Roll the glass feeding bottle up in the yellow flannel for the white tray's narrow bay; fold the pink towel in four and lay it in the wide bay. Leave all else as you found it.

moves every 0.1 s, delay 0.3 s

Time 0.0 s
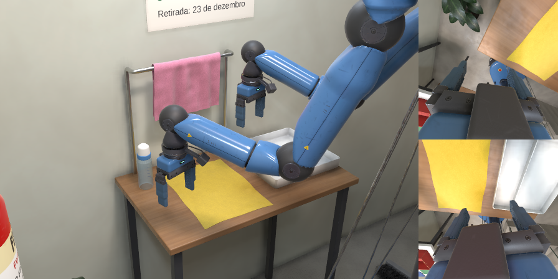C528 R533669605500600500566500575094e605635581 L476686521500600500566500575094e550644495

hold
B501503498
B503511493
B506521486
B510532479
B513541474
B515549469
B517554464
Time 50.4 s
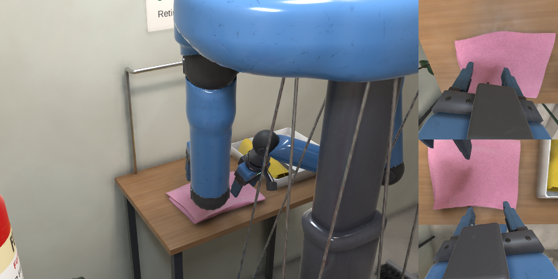C528 R524706559478589540578492562070e615662519 L492707580490599512595506531070e499662493

hold
R500500499 L500500500501500500500
hold
hold
R497512509500499499500 L495511508500499500500
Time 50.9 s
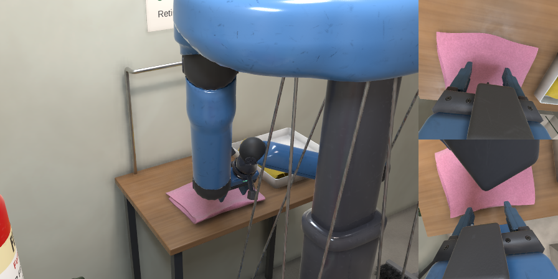C528 R516709555478589540588500548070e608664522 L499710586494599510588500548070e501660500

R493524517500498499500 L489523515500497499500
R492525517500497499500 L489525515500497499500
R494522512 L492523511500498500500
R497518506501499500500 L496518506
R499513501 L499513502
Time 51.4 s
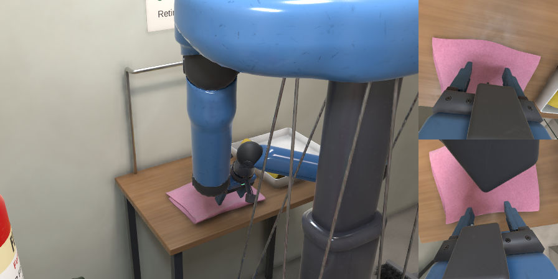C528 R514715560478589540587499549070e606664522 L497716590494599510586500550070e500660503

R501507500 L500506500
R501503500
hold
R501503500499500499490 L500503499500499500490
R501503500499500499490 L500502499500499500490
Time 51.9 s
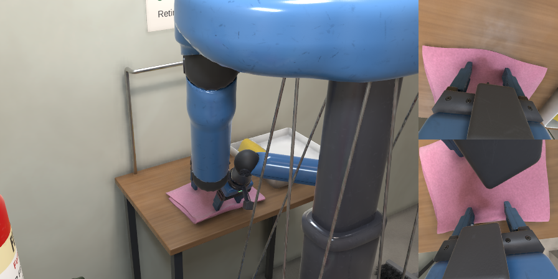C528 R513722562478589541586498551070e604664522 L495723592494599511586500551070e499658507

R501503500500500499490 L500502499500500500490
hold
R501503500500500499490 L500502500500500499490
R501503500500500499490 L500502500500500499490
R501503500500500499490 L499502500500500500490
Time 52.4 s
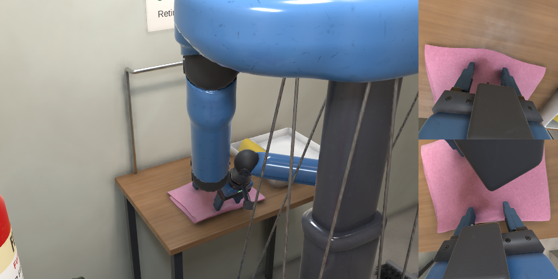C528 R513722562478589540586499551060e604664522 L495723592494599511586500552060e499658506

R501503500499500499490 L499502500500500500490
L500502500500500500490
R501503501500500499490
R501503501500500499490
R501502501500500499490 L500502499500500500490
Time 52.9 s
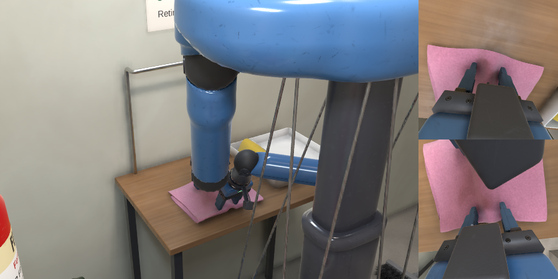C528 R513722562478589540586499551050e604664522 L495723592494599511586499552051e499658506

R502502501500500500490 L500502499500500500490
R501503500500500500490 L500502500500500500490
R501503500500500499490 L500502500500500500490
R501503500500500499490 L500502499500500500490
R501503500500500499490 L499502499500500500490
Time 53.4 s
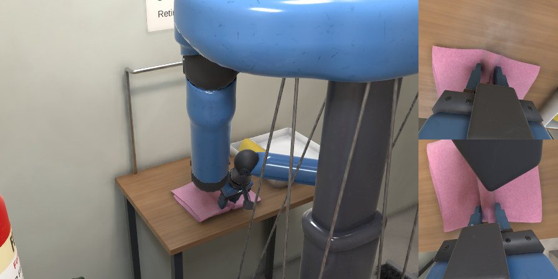C528 R513722562478589540586499551025e604664521 L495723592494599511586499552025e499658506

R501503500499500499491 L499503500499500500490
R502503501499500499491
R502503501500500499493 L500502500500500500493
R502503500500500499493 L500502500500500500493
R502504500500500499494
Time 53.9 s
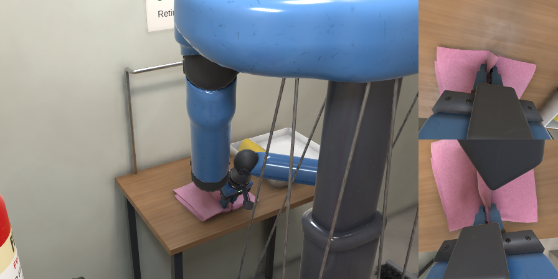C528 R512722562478589540586499551014e603664522 L495723592494599510586500552013e499658506

R502504500500500499494
R502504500499500499494
hold
hold
R502503500500500499500
hold
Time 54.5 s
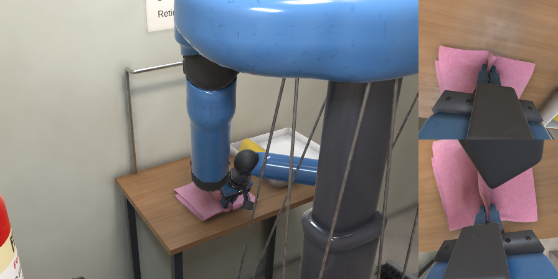C528 R512722562478589540586499551012e604664522 L495723592494599510586500552007e499658507

hold
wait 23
R502489502499501500500 L502488502500502500500
R503475504499502500500 L504473505500503500500
R505468507500503500495 L507466509501503500500
R508466510501503500495 L510466511502502500500
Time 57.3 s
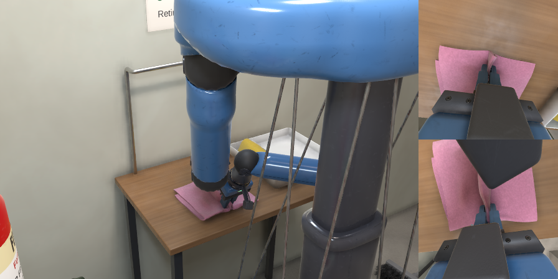C528 R512722562478589540586499551011e604664522 L495723592494599510586500552007e499658507

R512465515503502499495 L514466516503502499500
R516466520504503498500 L517465521504501498500
R518467523505503498500 L518466523505501497500
R519467524505503498500 L519467525505501497500
R520469525505503497500 L520469526505501497500
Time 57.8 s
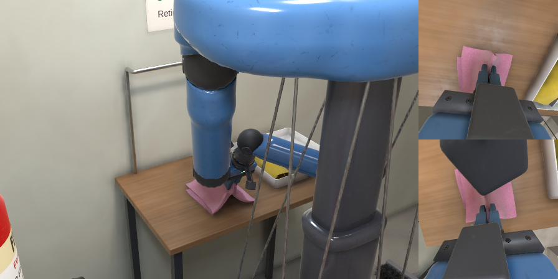C528 R516705567479588542588498547010e605664521 L500706598495599514588498547007e501657510

R522472527506503496500 L521471527506501496500
R524475529506504495500 L523475528506501495500
R525477529506505494500 L525478529506501494500
R527480531506505493500 L526480531506501493500
R528483533506505493500 L527482532506502492500
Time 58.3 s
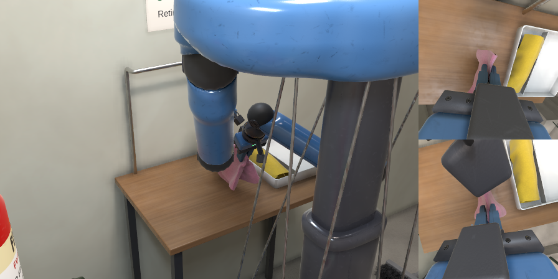C528 R527687581485585551590490542010e604664519 L511688612501597523588488545007e504651521

R530484534506505492500 L528484532506502492500
R528485531506505492500 L526486530506501492500
R517490519 L516491518
L505496505502500498500
R500499499501501499500
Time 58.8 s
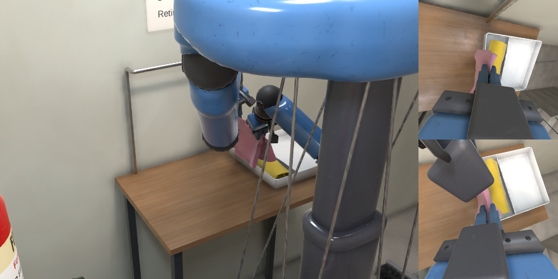C528 R542677598500580560591476533010e600664520 L525678629515593533587472541007e507642532

hold
L499500500
hold
hold
hold
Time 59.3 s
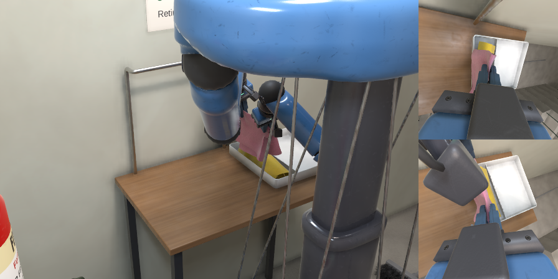C528 R547674603505578562591471530010e598665520 L530675633519591536585467540007e508640535

hold
L499500500
hold
hold
R501500500
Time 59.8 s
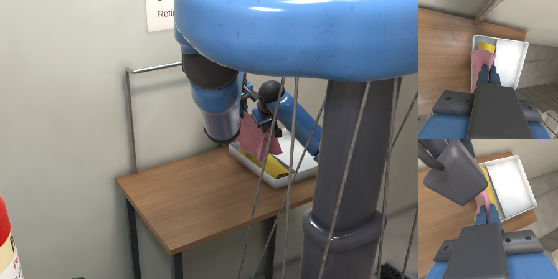C528 R547674603505578562591471530010e598665520 L529675634519591536585467540007e508640535

hold
hold
hold
hold
hold
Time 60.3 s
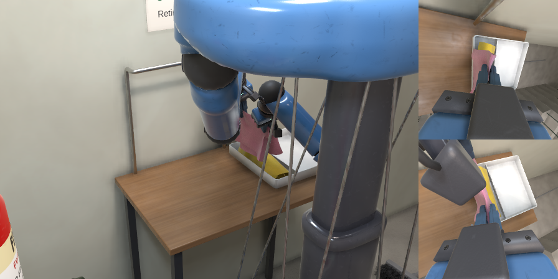C528 R547674603505578562591471530010e598665520 L529675634519591536585467540007e508639535

hold
hold
hold
hold
hold
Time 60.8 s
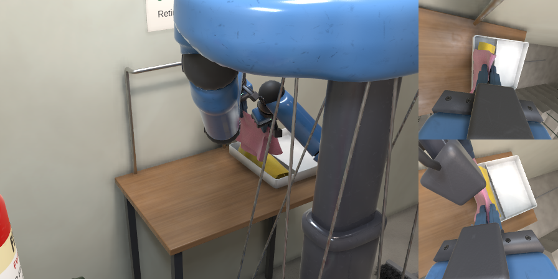C528 R547674603505578562591471530010e599665520 L529675634519591536585467540007e508639535

B500499500
B500493500
B500484500
B500475500
B500467500
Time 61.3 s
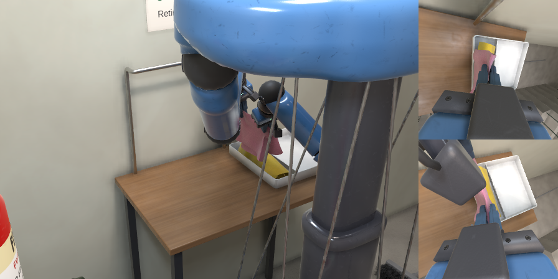C528 R547674603505578562591471530010e599665520 L529675634519591536585466540007e508639535

B500459500
B500453500
B501449500
B501447500
B500447500
